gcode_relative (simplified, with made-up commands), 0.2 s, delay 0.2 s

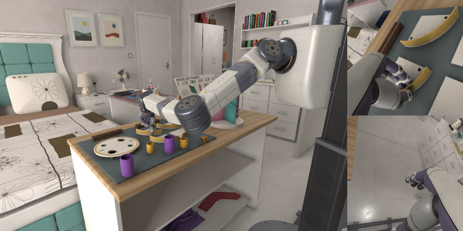R 370 -390 377, 0 0 -100, 100 0 0, 96, tips 15 -12 123, 21 106 124, 4 106 125, -13 107 122, -28 104 102. L 382 616 28, 0 0 -100, -100 7 0, 0, tips 15 -39 124, 23 -53 125, 6 -54 125, -10 -40 65, -21 -39 58. Base. Camera -580 678 403, 94 -18 -29, -19 -98 -3

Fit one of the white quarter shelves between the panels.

T2 G91 G1 X0.0 Y0.1 Z4.0
T2 M100 (index) -0.1 1.0 0.0
T2 M100 (middle) -0.5 1.5 -1.0
T2 M100 (ring) 0.0 0.0 -1.1
T2 M100 (little) 0.1 -1.0 -1.7
